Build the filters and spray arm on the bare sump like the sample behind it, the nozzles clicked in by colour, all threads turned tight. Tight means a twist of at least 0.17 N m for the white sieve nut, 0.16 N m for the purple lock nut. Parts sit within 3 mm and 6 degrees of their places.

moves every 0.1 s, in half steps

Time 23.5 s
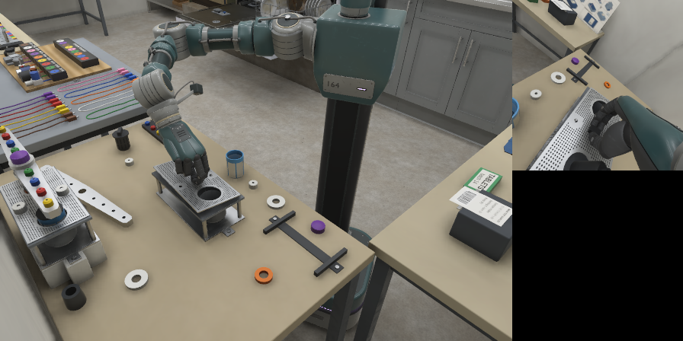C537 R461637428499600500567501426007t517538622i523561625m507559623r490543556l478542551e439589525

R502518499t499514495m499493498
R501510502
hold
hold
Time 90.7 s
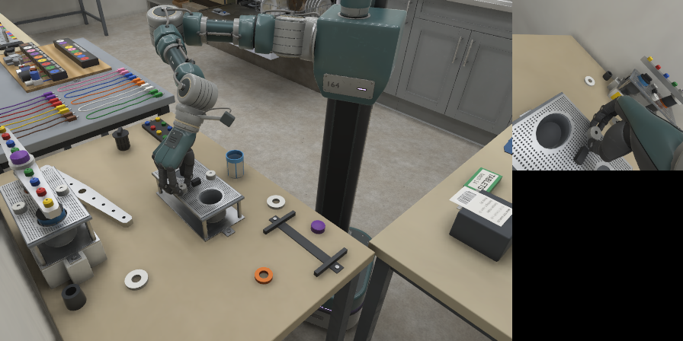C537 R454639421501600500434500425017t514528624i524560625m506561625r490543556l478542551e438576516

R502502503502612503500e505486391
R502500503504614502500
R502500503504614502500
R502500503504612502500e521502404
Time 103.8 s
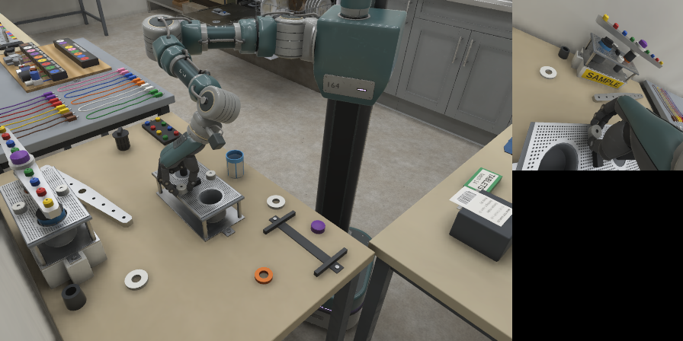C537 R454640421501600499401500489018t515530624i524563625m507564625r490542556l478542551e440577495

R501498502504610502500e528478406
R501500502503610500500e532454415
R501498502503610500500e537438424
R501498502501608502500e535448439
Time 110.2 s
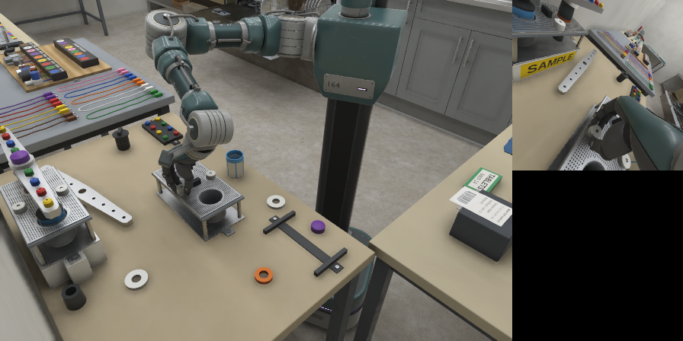C537 R454640421500600499429501570018t514531624i524563625m506564626r490543556l478542551e446570478

R501498502501572502500
R501498502501530502500
Rt504512496
hold
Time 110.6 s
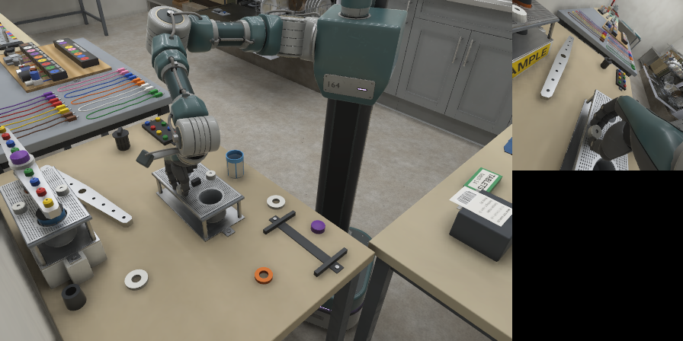C537 R454640421500600500446500584018t514530624i524563625m506564626r490543556l478542551e449567474

Rt503510498i499496499m500494498
R503492500500490500500t500504499i500498499m500498499
R503486500500476500500t499500500i500501500m500501500e499486508
R503482500500442500500t499499500m500502500e495476522
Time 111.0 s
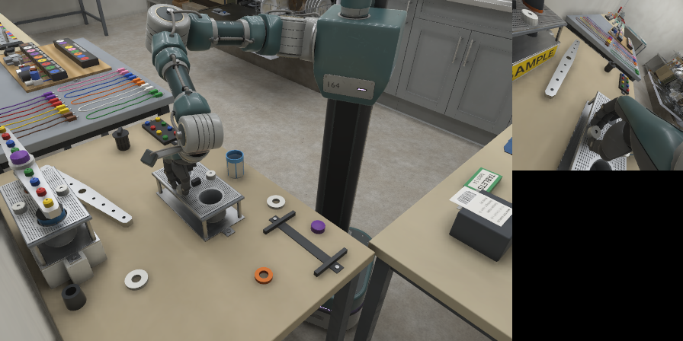C537 R454639421500600500440500580019t515529624i524563625m506564626r490543556l478542551e448566475

R504480502500408500500t499498500i500502500m500502500e487474541
R504488505499390498500t499498500i500503500m500502500e479480560
R502496503499386498500t500495500i500505500m500504500r500499501l500499501e475490574
R504500502500386500500r500499502
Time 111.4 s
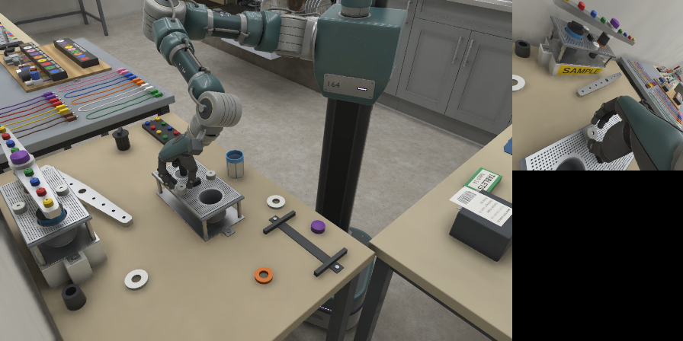C537 R454637421500600500401500510027t514526624i524567625m506568626r490543556l478541551e445562486

R504500502500386500500t501497500r500498506l500499504e468530605
R504500502499386498500r500499504
R502500503499386498500t501500500r500498507l501499506
R502498503499390498500r500499505
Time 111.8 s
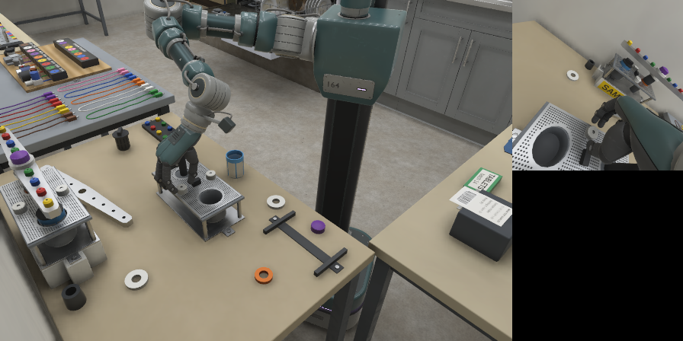C537 R455637421500600500424500435030t515524624i524569625m506570626r490540563l478540556e439568508

R501498502499396498500m500500499r500499505l501499504e497530599
R503498500499404498500
R503500500499414498500
R500500500499422498500
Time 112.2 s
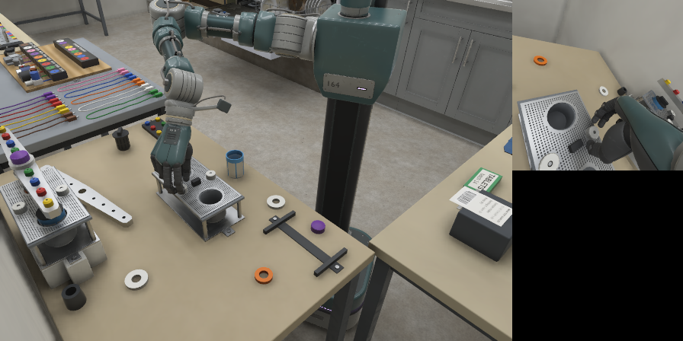C537 R455637421500600501481501402029t515525624i524569625m506569625r490540566l479539559e439573523

R497498500499426498500
R498498501499426498500
R500498500499426498500e497516490
R502498499497422500500
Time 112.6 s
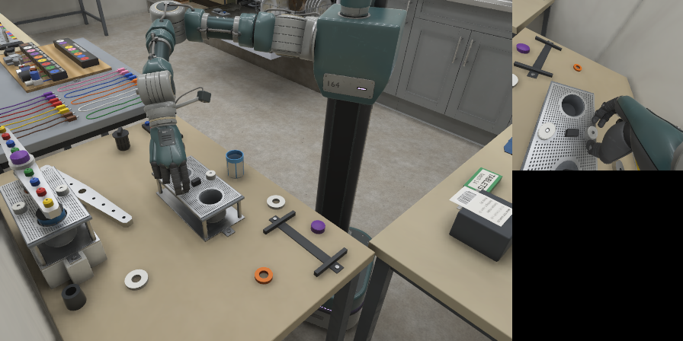C537 R454637421500600501533501406030t515525624i524569625m506569625r490540566l479539559e439575524

R501500502497414500500e494526464
R503498500499406498500
R504498502500398500500
R504498499500394500500
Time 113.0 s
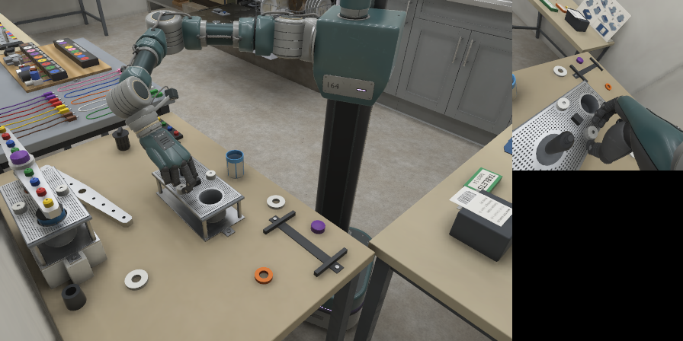C537 R454637421500600500585500447030t515525624i524569625m506569625r490540566l479539559e438579514

R503510500499414498500
R503520500499442498500
R502518503500472500500
R502506503501490502500
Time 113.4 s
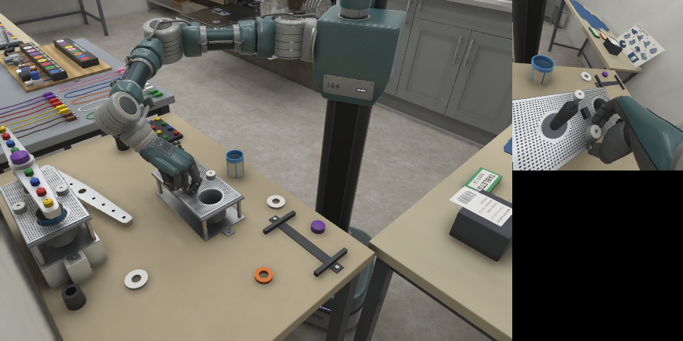C537 R454640421501600500598499481030t515524624i524569625m506569625r490540566l479539559e439580502

hold
hold
R502500499498502501500t500503500i500498500m500498500
R503500500498506501500t500505500i500495500m500496500
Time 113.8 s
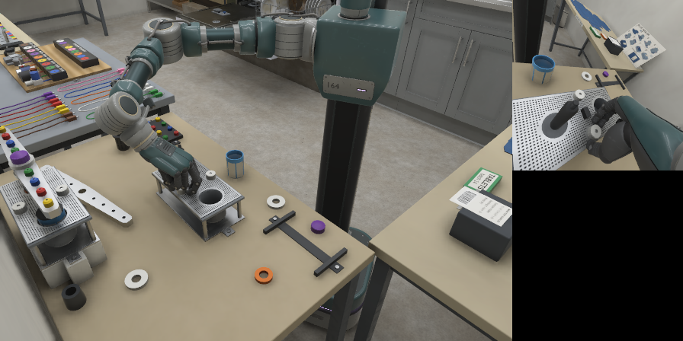C537 R454640421500600500598500480028t515525624i524568625m506569625r490540566l479539559e439580502

R503498500500510500500
R502498503500520500500t500505500i500495500m500496500
R503500500501554502500t500504500i500495500m500496500
R502500503501586502500t500499500i499500500m500496500e497494577
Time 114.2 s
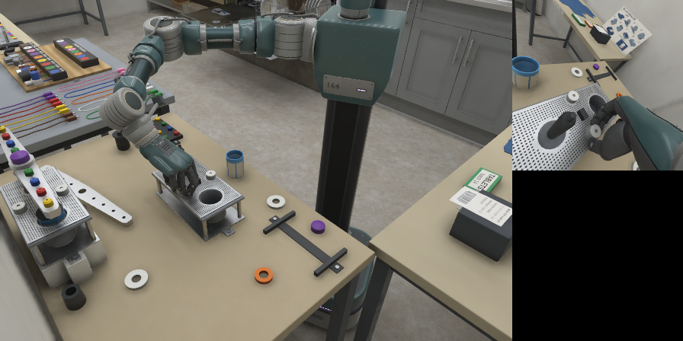C537 R454640421500600501589501455019t514529625i524563626m506564625r490540566l479539559e438581507

R504500505500600500500t501502499i499499499m500501500
R504500502498600501500t502507498i499497499m500498499r500500499
R503500500498592501500t502512497i499494498m500495498r500500497l500500498
R503500500498584501500t501513497i499493499m500493498l501500497
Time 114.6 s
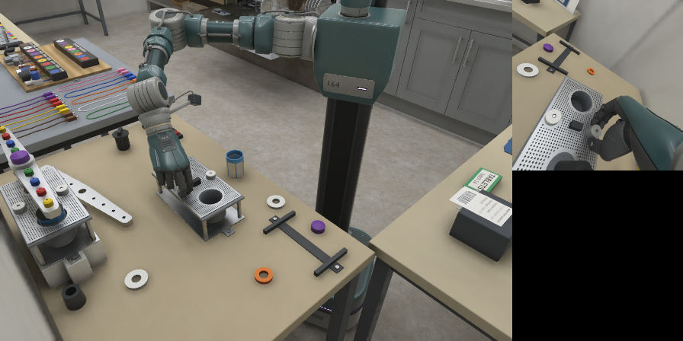C537 R454640421500600500541500409018t514531624i524563625m506564625r490540564l479539558e438580522

R503500500500580500500t501510497m500495498r500500497
R503500500500578500500t501508498i499495499m500496498r500500497l501501497
R503500500501578502500r500500497
R503500500501580502500i500496499r500500497l500500498
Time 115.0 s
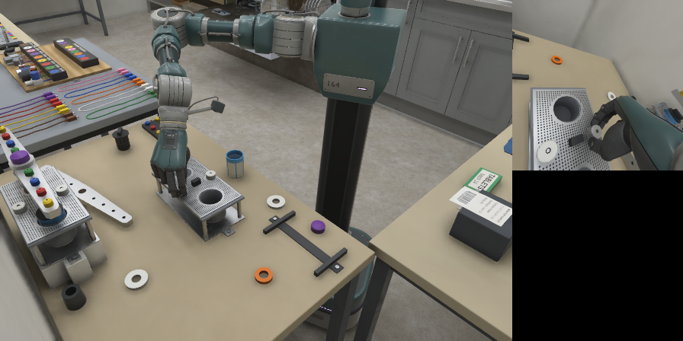C537 R454640421500600500487500401018t513531624i524562625m506564625r491540561l479540555e439580526

R503500500501586502500t503509498r500500497l500500498
R503500500500590500500t503511497i499495498m500494498l500500498e495492455
R503500500501596502500t503512497r500501497l500501498
R503500500501604502500i498494498
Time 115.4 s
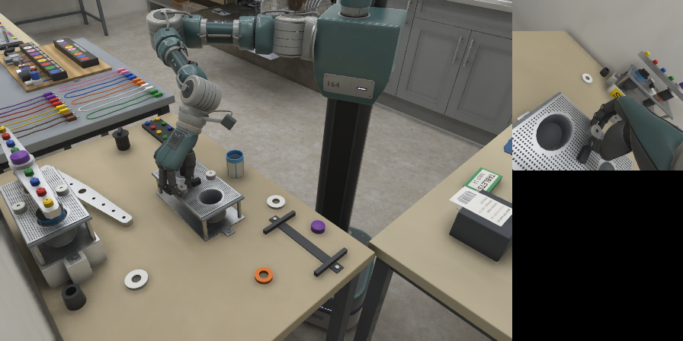C537 R455640421501600500429501429017t514531624i524563625m507564625r491540558l479540552e438578516

R503500500501608502500t503510497i499495498m499495498l500501499e503490398
R500500500501610502500i499494499m499494498r499501499l500501499
R500498500502610503500t503511497
R500498500502610503500r499501499l500501499e521498401
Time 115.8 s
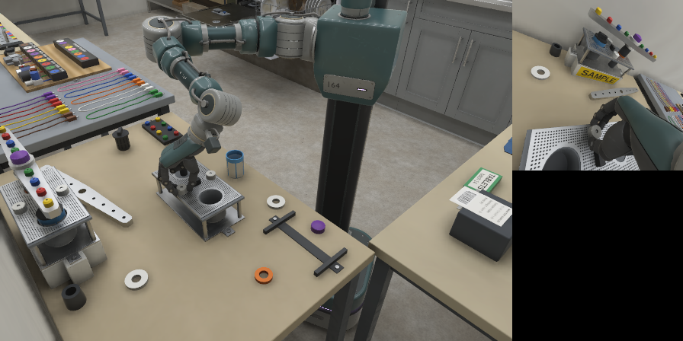C537 R454640421500600500400500500017t514531624i524562625m506564625r490541557l478541551e440578495

R503500500501610502500t503512497r500502499e526480410
R501500502501608502500e530456419
R501500502501608502500t503510497i499495498m500496498e537440424
R501498502501606502500t502509498i499496499m500497499e535448439
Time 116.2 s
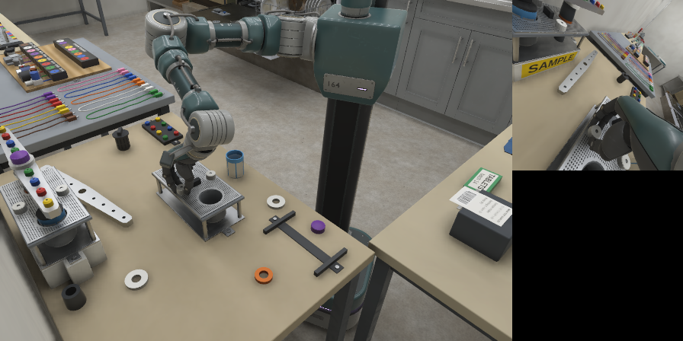C537 R454640421500600500428500570017t514531624i524562625m506564625r490543556l478542551e446570478

R501498502500574500500t503510497i499495498m500496498e524468463
R501498502500534500500t503508498i499496499m500497499
Rt503509498i499495499m500496499
Rt503508498i499496499m500497499
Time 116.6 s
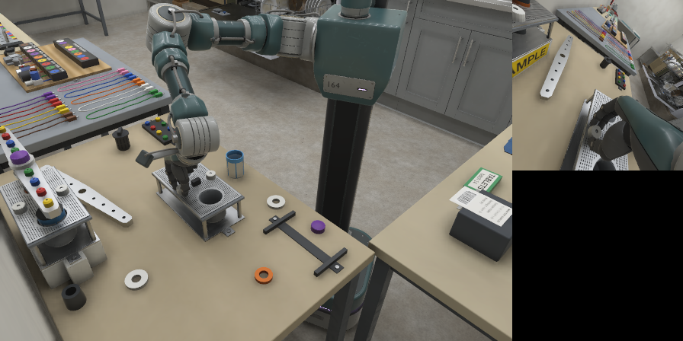C537 R454640421500600500447500585018t514530624i524562626m506564625r490543556l478542551e449566473

R501498502500498500500t502507498
R503492500500490500500t501503499i500499499m500499499
R503486500500478500500t500499500i500501500m500501500
R504482502500446500500i500501500
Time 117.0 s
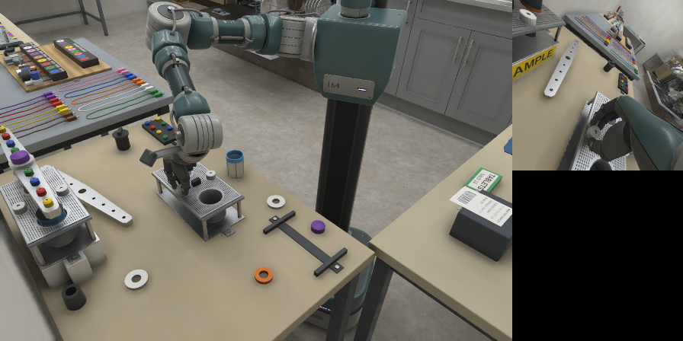C537 R454639421500600500438500578020t515529624i524563625m506565625r490543556l478542551e449565474

R502482503499410498500t499498500i500502500m500502500
R504488502499390498500t500498500i500503500m500503500e479478560
R504496502500386500500t500496500i500506500m500505500r500499502l500499501e476484570
R506500501500386500500m500503500r500498504l500498504
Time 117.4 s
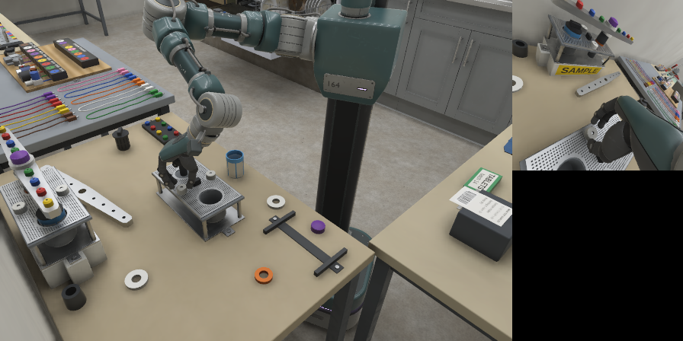C537 R454637421500600500401500512027t514526624i524568625m506568625r490542557l478541551e445561485

R504500502499386498500r500499503l501497504e467530606
R502500503499384498500r500499506l501499505
R502498503499384498500t501499500r500499505e478554623
R504498502499390498500r500500504l500500502
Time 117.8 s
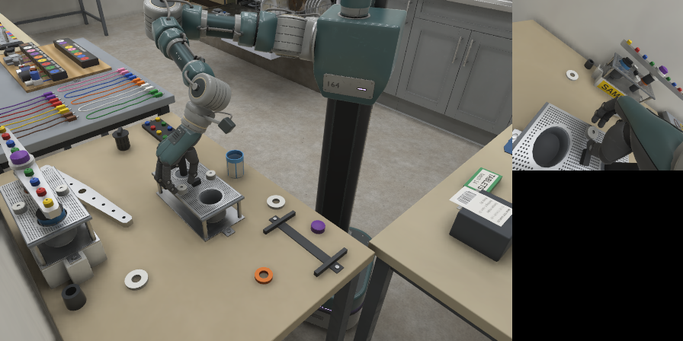C537 R455637421500600501423501436030t515525624i524570625m506569625r490540563l479540557e439568508

R501498502499396498500r500500502l500500502
R500498500497404500500i499500500r500500502
R500500500497414500500l500500502
R501500502499420498500
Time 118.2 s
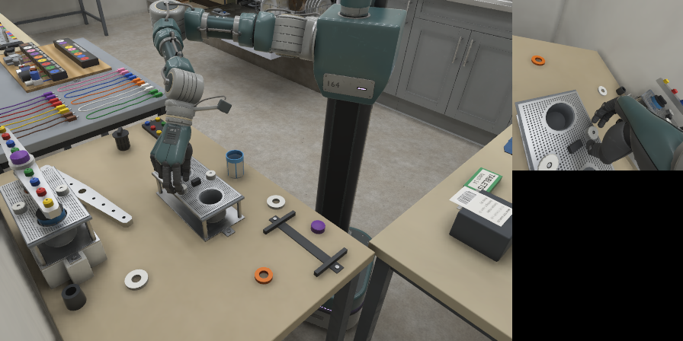C537 R455637421499600501480500402030t515524624i523570625m506569625r490541565l478539559e439574523

R501500502500422497500r500500501
R498498501499422498500
R499498498499422498500
R500498500499420498500e495516478
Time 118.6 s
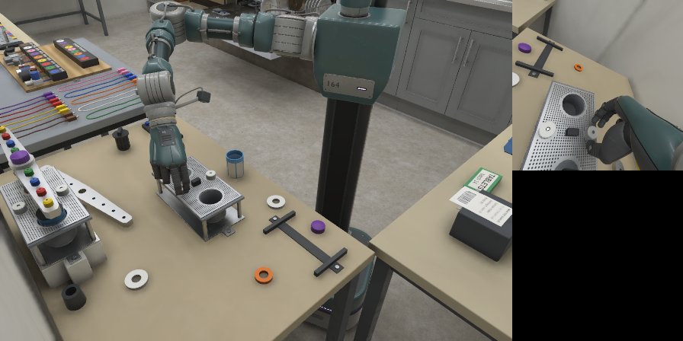C537 R454637421500600501534501406030t515524624i523570625m506569625r490541566l478539559e439576524

R503498500499414498500e493530462
R503498500499406498500
R503498500499396498500
R503500500497394500500
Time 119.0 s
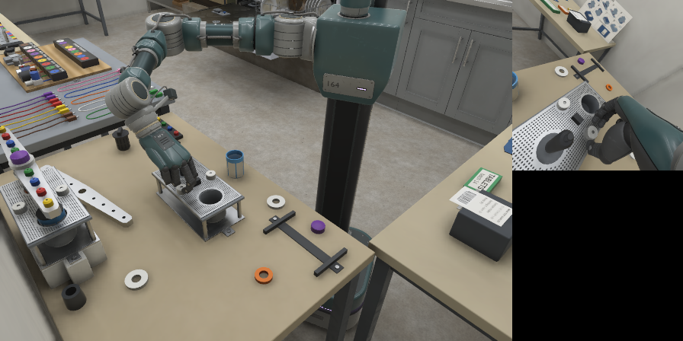C537 R454637421500600500586500449030t515524624i523570625m506569625r490541566l478539559e438580513

R503512500497416500500
R503520500500446500500
R502516503501474502500
hold
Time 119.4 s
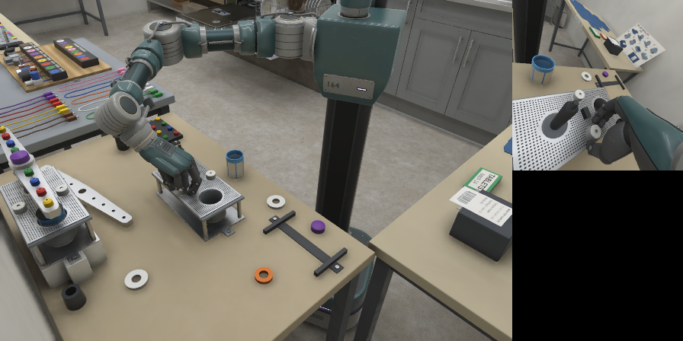C537 R454640421500600500598500481030t515524624i523570625m506569625r490541566l478539559e438582502

hold
R503498500
Rt500502500i500497500m500497500
R503498500500502500500t500504500i500495500m500495500
R503500500500506500500i500495500
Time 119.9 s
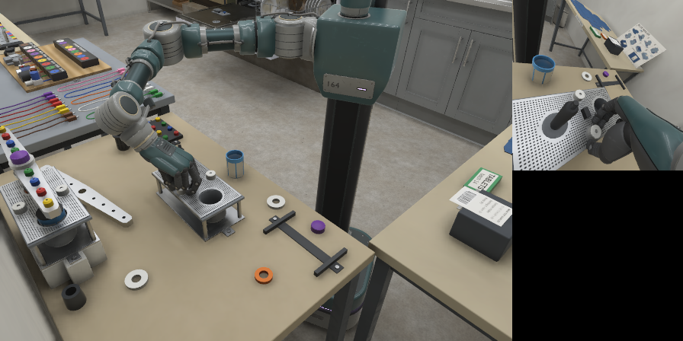C537 R454640421500600500598500481026t515526624i523567625m506567625r490541566l478539559e438582502

R501500502500510500500t500504500i500495500m500495500
R501498502500522500500t500503500i500495500m500495500
R504500502501556502500t500504500i500499500m501500500
R502500503500590503500t500502499i500498499m500499499
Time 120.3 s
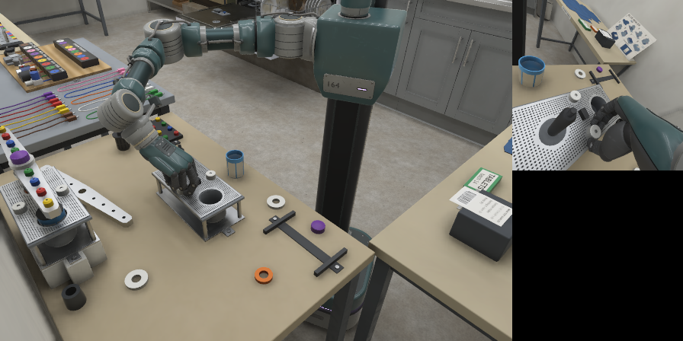C537 R454640421500600501592500462020t515528624i524563626m506563626r490541566l478539559e438582507

R502500503498602501500t501507498i500497499m500498499r500500499l501500499
R504500502498600501500t502511497i499494498m499494498r500500497l501500497
R503500500500592500500t502511497m500492497
R503500500500584500500t502511497i499494498r500500497
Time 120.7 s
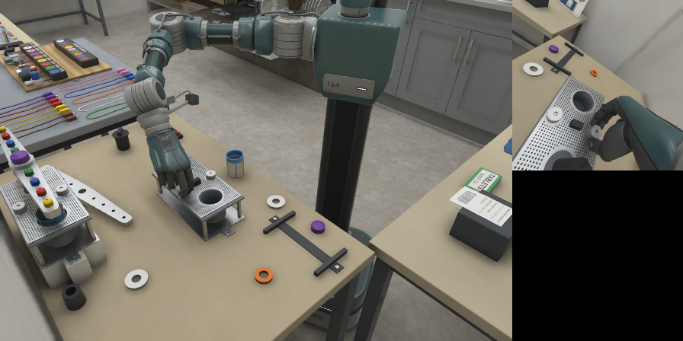C537 R454640421500600500546500411018t515530624i524562625m506564625r490540564l479539557e438582522

R503500500500578500500t501507498i499496499m500494498r500500497l500500498
R504500502501578502500t501508498l500500498
R504500502501578502500t501507498r500500497l500501498
R503500500501580502500t502508498r500500497l501501498e500492487
